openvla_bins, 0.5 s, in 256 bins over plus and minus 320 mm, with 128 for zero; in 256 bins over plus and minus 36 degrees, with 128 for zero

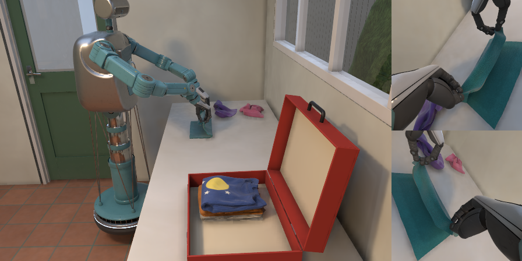R 38 -54 1846, -5 94 34, 92 -10 39, 1, tips 17 43 122, 21 60 125, 4 57 125. L 39 -138 2050, -5 91 41, -92 -20 33, 0, tips 16 -40 123, 21 -56 125, 5 -55 124. Base. Camera 749, -5 -92 -38

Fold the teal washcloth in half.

117 138 132 122 123 141 0 128 128 128 128 128 128 128 128 128 116 137 133 134 123 140 0 128 128 128 128 128 128 128 128 128 128 128 128
